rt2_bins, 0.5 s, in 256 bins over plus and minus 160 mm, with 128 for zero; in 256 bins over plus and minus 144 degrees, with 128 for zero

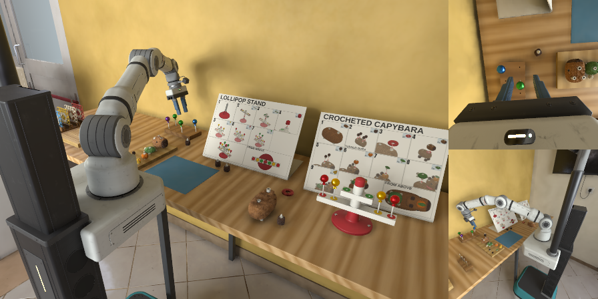R 728 248 150, -3 -28 -96, -100 7 1, 42. Base. Camera -457 -675 631, 79 45 -43, 49 -87 -1

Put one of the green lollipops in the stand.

0 137 146 113 128 128 128 158 128 128 128
